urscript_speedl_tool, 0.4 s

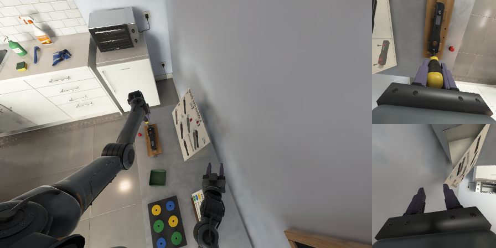R 144 714 170, 24 46 86, -95 29 12, 46. L -270 822 512, -1 100 1, -97 -1 -23, 30. Base. Camera 1013, 0 87 50, 100 0 0

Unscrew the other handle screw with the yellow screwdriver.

speedl(in_tool([0.000, 0.000, 0.000, 0.00, 0.00, 0.00]), a=5) # right
rq_move(131) # right
speedl(in_tool([-0.002, -0.001, 0.000, -0.03, 0.04, -2.20]), a=5) # left
rq_move(254) # left
set_base([0.000, 0.000, 0.000])
